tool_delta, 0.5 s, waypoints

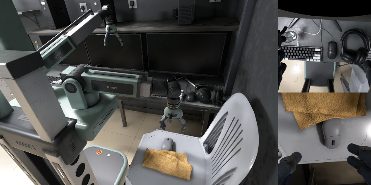R 124 625 600, 0 100 0, -93 0 37, 77, tips 0 -48 146, 12 46 147, -12 46 147. L -233 321 1261, 0 100 0, 94 0 -34, 126, tips 0 75 145, 12 -74 147, -12 -74 147. Camera 1433, -5 54 84, 100 9 0

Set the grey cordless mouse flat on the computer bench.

R517515549500500501507t500497500i500504500m500504500 L500500500
